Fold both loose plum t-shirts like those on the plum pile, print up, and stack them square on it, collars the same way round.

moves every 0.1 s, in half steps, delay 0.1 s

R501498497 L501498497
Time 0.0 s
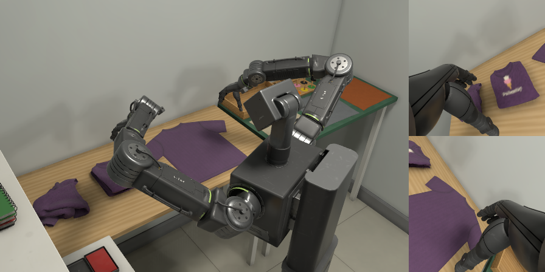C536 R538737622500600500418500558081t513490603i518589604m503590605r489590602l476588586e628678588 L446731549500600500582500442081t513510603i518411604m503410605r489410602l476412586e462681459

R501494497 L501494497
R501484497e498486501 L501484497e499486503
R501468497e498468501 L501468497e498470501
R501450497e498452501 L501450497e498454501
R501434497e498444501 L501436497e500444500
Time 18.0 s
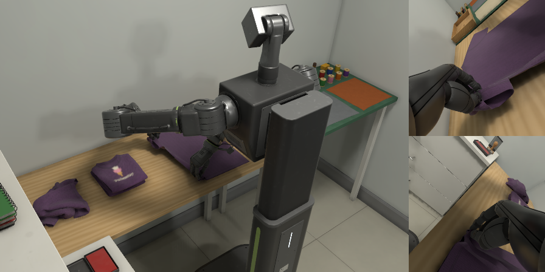C536 R509791576497600498419497441000t513541601i518550606m502547605r490542602l476544592e574730647 L459782623501600501433501426000t512456599i519451606m502453605r490458602l477457592e440706540

R516488510492500511500 L555466535484518521500
R519490511491500513500 L559476538484518521500i498525488
R520494513489500514500 L561486539482518522500
R521496512487500515500 L563492543482516522500r500501500e538470595
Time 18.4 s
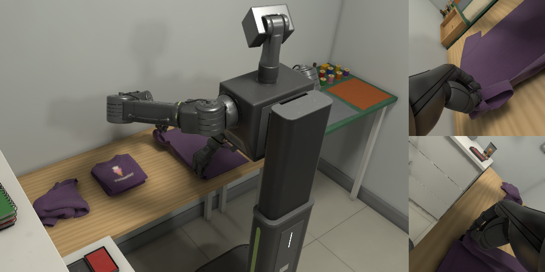C536 R510790577492600494420490441000t513541601i518550606m502547605r490542602l476544592e579730649 L466777628491599494427489432000t512456599i518450606m502453605r490458602l477457592e442699550

R521498512487500515500 L563498543481516520500
R521500512489500514500 L562504541481516520500t506475482i498526487
R519504511491500513500 L559514538482516518500
R517508512491500513500t506528480 L556526537482516518500m502511494
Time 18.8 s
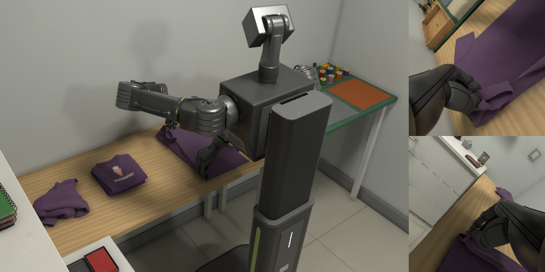C536 R514789579483598487421479442000t512542600i518549606m502547605r490542602l476544592e588731650 L476777635478596484423473442000t512456599i518451606m502453605r490459602l477457592e448695565

R516510510493500512500 L550538534483516515500l500501500
R516512510492500511500 L547544533483514515500t506475482
R515512508494500510500 L543546528485514514500
R514512506493500508500i498475488l501499500 L539544525486514511500
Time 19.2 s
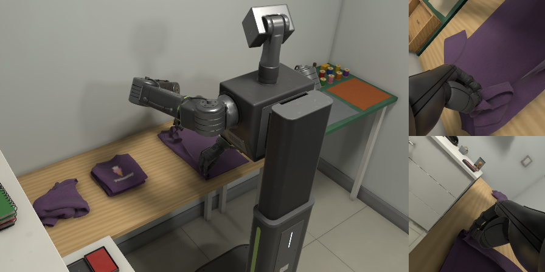C536 R516791581477596483423471443000t512542601i518549606m502547605r490542602l476544592e595733650 L483783640468592476422461451000t512456599i519450606m504453605r490459602l477457592e457698577

R512514505493500508500 L535542521489512510500
R512514505493500508500m502488494r500499500 L531542518490512507500
R509514505495500507500t506528479i498476487 L526542516490510507500
R510516506496500506500 L524540513492510506500
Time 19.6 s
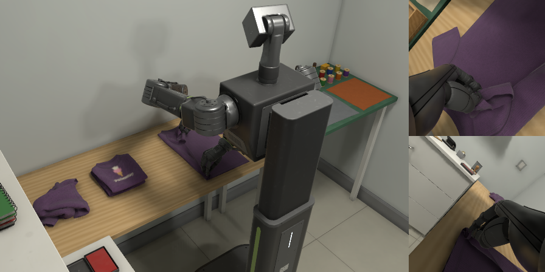C536 R517793582473594479424466445000t512543600i518547606m501547605r490541602l477543592e599734649 L488790644462588472421454460000t513456599i519450606m504453605r490459602l477458592e467704585

Rm503487494r500499500 L518528509
R505504502499500503500
hold
Rt507528480
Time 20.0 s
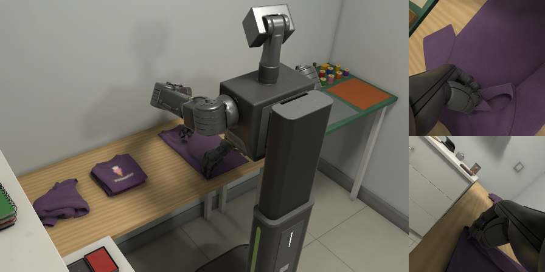C536 R518794583470593478425463445000t511543600i518547606m502548605r489541602l477543592e601735649 L491794645459587471421451464000t513456599i519450606m504453605r490459602l477458592e474709588

L499500498500500500500
Rl500499500
hold
Rm502486493 L501498497
hold
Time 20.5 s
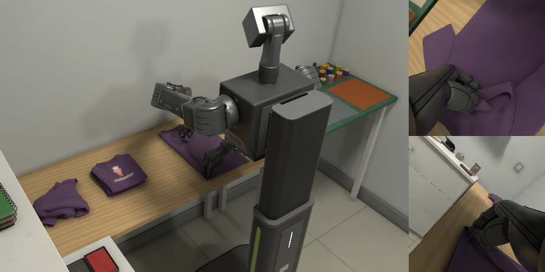C536 R518794582470593478425463445000t511544600i518547605m502548606r489541603l477542592e602735649 L491794645459587471421451464000t513456599i519450606m504453605r490459602l477458592e475710589

Ri498476488
R499500498r500499500
R496500497t508528479
Ri498476487m504486493l500499500
Rt508529479
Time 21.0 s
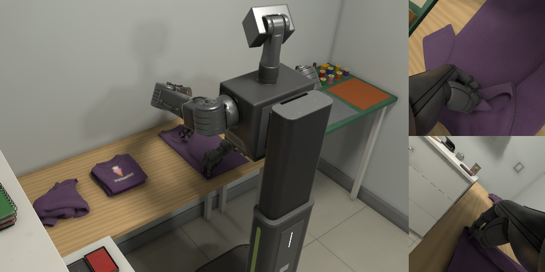C536 R518794582470593478425463445000t511544601i518546606m500547606r489540603l477542592e601735649 L491794645459587471421451464000t513456599i519450606m504453605r490459602l477458592e475709589

hold
R501500497
Rr500499500
hold
Rt507526482i498478489r500500499l500501500 L499498498502500499500t505478485i497524489m500511495l500499500
R501498497503500496500t505512493i499487494m504492496r500504500l499504500 L499496498505500496500t503490495i498516493m500506497r500497500l500497500e494496496
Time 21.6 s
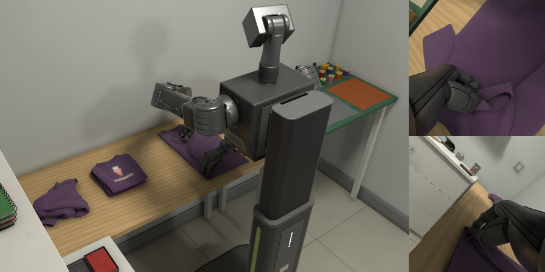C536 R518794582470593478425463445000t511544601i518546606m500547606r489539603l477541592e601735649 L491794645459587471421451464000t513456599i519450606m504453605r490459602l477458592e475709589

R501498497505500493500t502492502i499500499m503499499r500506499l499508500 L499496498508498489500t501509503i499504498m500499499r500493500l500492500e485496492
R501496497507500492500t502485503i499504499m502502499r500510500l500510500 L498496496509498487500t500515505i498500499m501497500r500493500
R502496499508500489500t501484504m502502499l501506500 L501496497511498486500t500519505i498498499m501495500r500492500l500491500
R503494501508500489500t502482503i498506499m501505499r500508500l500506500 L501496497513498485500t500520504i498496499m501494500r500493500l500494500
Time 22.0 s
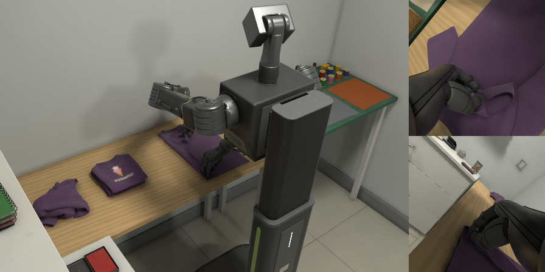C536 R518794582473594480424467444001t512535603i518548605m503548605r489547602l476549592e600734649 L491794646464590474419456462000t513464602i518451605m503451605r490453602l477451592e473709588

R503494501508500489500t501490501i500505500r500505500l500505500 L504496500514496482500t500511501i500495500m500495500r500494500l500494500
R505494502510500488500t500494500i500506500m500506500r500506500l500507500 L504496500515496481500t500505500i500495500m500495500r500494500l500495500
R508496503510500488500i501504501r500505500l500506500 L506494504515494481500t500502500i501496501m500496501r500495500l500495500
R511496504510500488500t500498500i500505501m500505501r500506500l500506500 L509494505516492483500t500502500i500496500m500496500r500495500l500496500
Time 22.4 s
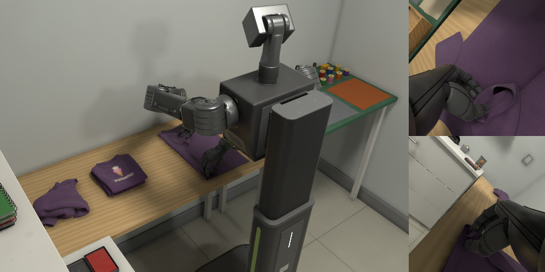C536 R519794583479597485422474443019t513522604i517554605m504554605r489554602l477556592e598732650 L491794646473594480416467457020t513478604i517445605m503445605r490445602l477443592e469709584

R518494509508500489500t500497500i500504500m500505500r500505500l500505500 L520494510514488484500t500503500i500496500m500496500r500496500l500496500
R526494516508500489500t500497500i500503500 L535496521514484487500l500497500
R533496522508500489500t500497500i500503500m500503500r500503500l500503500 L544496525514480489500t500503500i500497500m500497500r500497500l500497500
R535496525508500489500 L547494524513480489500t500502500r500498500
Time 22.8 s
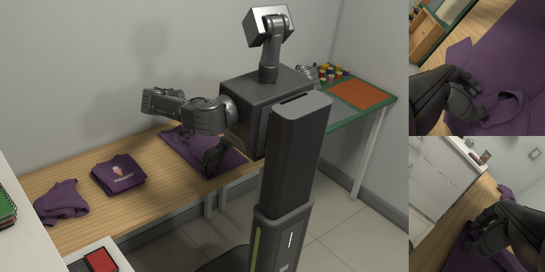C536 R522793585485598489421481442027t513520604i518559605m504559605r489560602l477561592e597730652 L495793649482597486417477450027t512481604i517441605m504441605r490440602l477439592e466711582

R531492527507502488500 L542488517513482489500
R526482525507502488500 L534482510513486489500e493492499
R522474523507502488500e500458522 L527472505512488488500e486486494
R519464520508502489500e497456521 L521464503512490488500
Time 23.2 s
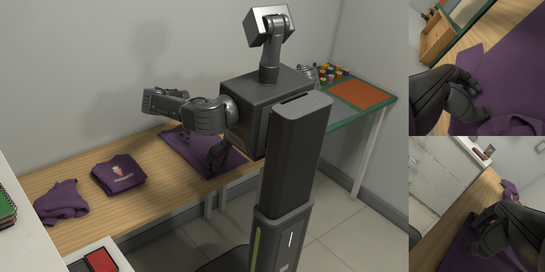C536 R527792589490599493419488442030t513519604i518561606m504560605r489561602l477563592e599725655 L501792652487599490421484441030t512482604i518439605m504439605r490439602l477438592e466711582

R516458519508502489500e496454520 L518456500509492487500
R514454515506502490500e496454520 L514452497510494488500
R513452514506504490500e495456518 L513448496510494488500
R512450512506504490500 L511448495508494489500
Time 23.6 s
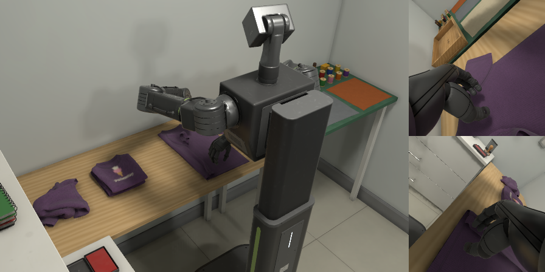C536 R530785593496600497418495443030t513518604i518561606m504560605r489561602l477563592e599719658 L505785653495600496423494437030t512482604i518439605m504439605r490439602l477438592e463707580

R509458509505502493500 L508456494506494490500
R504472505 L505470496
R503486501
hold
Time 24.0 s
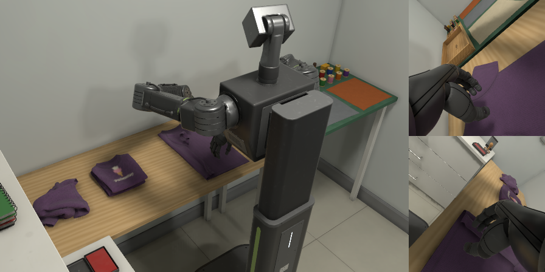C536 R531779594500600499417499444030t513518604i518561606m504560605r489561602l477563592e599713660 L506779652500600500425499434030t512482604i518439605m504439605r490439602l477438592e459704578

L501498497
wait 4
L498500496
hold
hold
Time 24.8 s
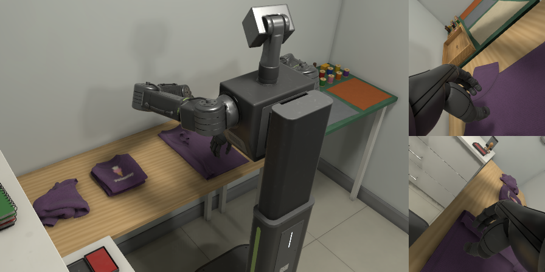C536 R531779595500600500417500444030t513518604i518561606m504560605r489561602l477563592e599712660 L506779652500600500425500434030t512482604i518439605m504439605r490439602l477438592e459704577

hold
hold
R509492514500502500500i500499500m500499500r500499500l500499500 L485486474t500499500i500501500m500501500r500501500
R518486529t500501500r500498500 L468476449t500498500i500502500m500502500r500502500l500501500
R526480543500504500500i500498500 L455466426t501492499i500503500e443462439
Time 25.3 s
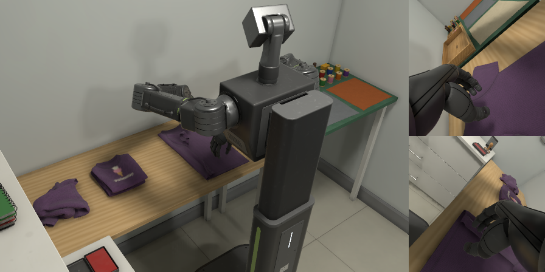C536 R531779595500600500417500444030t513518604i518561606m504560605r489561602l477563592e599712660 L505779651500600500425500434030t512482604i518439605m504439605r490439602l477438592e458704577

R528478549t500502500i500498500m500498500r500498500l500498500 L450464415t500498500i500502500m500502500r500502500l500502500
R524478555502504499500t500507498i500496499m500498499 L448464412t501493499i500503500m500502500
R522478558502504499500t500502500i500498500m500498500r500498500l500498500 L447466410t501486496i500508498m500505499r500502500l500503500
R515480557502504499500t500507499i500496499 L449472409t500498500i500501500m500501500
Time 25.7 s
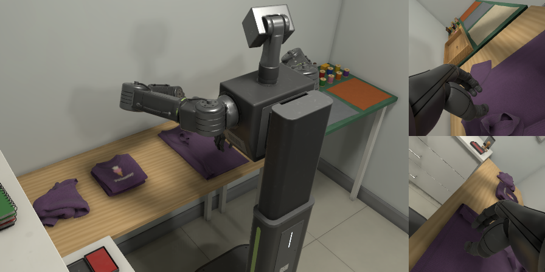C536 R536775603500600500416499445025t513521604i518558605m504558605r489559602l476561592e607705662 L498773640500600500425500434023t513477604i517442605m504442605r490441602l477439592e449698566

R509484556500504500500t501514496i500492498m500496499r500498500l501498500 L454476409t500493498i500505499m500503499r500502500l500503500e459474416
R500488549500504500500t500500501i500499500m500499500 L460482413t499508502i500497501m500500501r500502500e465482415
R490492543500506500500t501508498i500495499m500496499r500498500l500497500 L466486416500502500500t499505502i500500501m500501501r500502500e471486418
R472494538502506499500t499493503i500503502m500499501l500498500 L477494416t500501501i500500501m500501500e477488426
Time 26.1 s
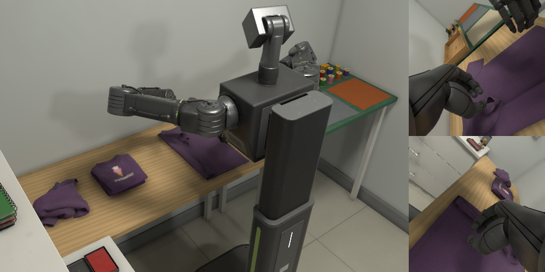C536 R537773611500600500415500447011t513530602i518552604m504556605r489557602l477559592e613698662 L491770628500600500425500434012t513470603i517447605m504444605r490443602l476442592e442694553

R455500540502506499500t500503499i500498500m500499500r500498500l500498500 L493504412500504500500t500501501i500501500m500502500r500502500l500502500e483492433
R432504547502506499500t499495502i500502501m500500501 L515512404498506501500
R413506558500508500500i500499500m500498500r500498500l500498500 L538518395498508501500i500501500m500502500r500502500
R395510567500508500500t500497501i500501500 L555526389498508501500
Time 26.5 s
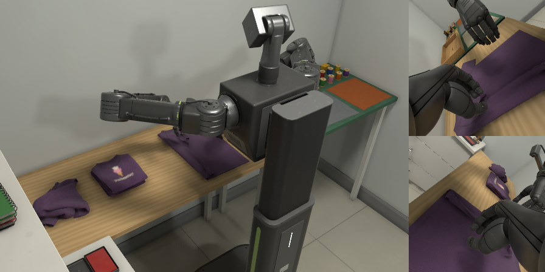C536 R531773618500600500414500450012t513529603i518552605m504554605r489555602l477556592e609695663 L487769613500600501424500435015t513474604i517447605m504446605r490445602l476444592e438692541

R386512571501508502500i500499500m500498500r500498500l500498500e395482500 L567530387499508498500t500499500i500501500r500502500l501502500
R383516570501508502500t500501500e400494495 L574534393499508498500t500494498i500503499m500501499
R386518567503508501500m500499500l500499500 L577536402499508498500t500498500i500501500m500501500
R392522557t500506499i500498500 L569540418t500494498i500503499
